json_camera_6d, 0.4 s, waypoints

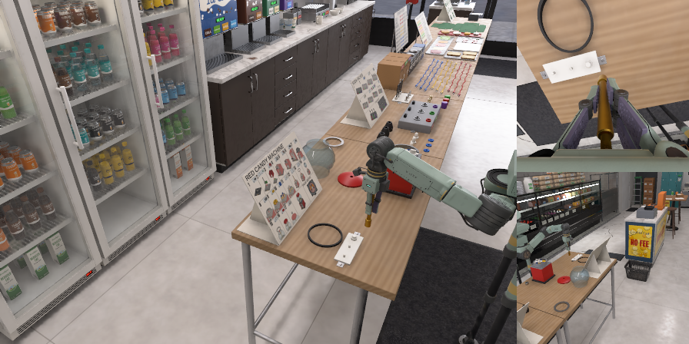R 405 132 1378, 2 85 53, 70 -39 60, 12. Base. Camera 998, -3 -85 -53
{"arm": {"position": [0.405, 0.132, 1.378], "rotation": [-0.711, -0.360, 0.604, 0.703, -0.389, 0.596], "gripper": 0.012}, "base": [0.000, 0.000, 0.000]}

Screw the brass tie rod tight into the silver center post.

{"arm": {"position": [0.457, 0.095, 1.400], "rotation": [-0.834, -0.269, 0.482, 0.551, -0.455, 0.699], "gripper": 0.000}, "base": [0.000, 0.000, 0.000]}
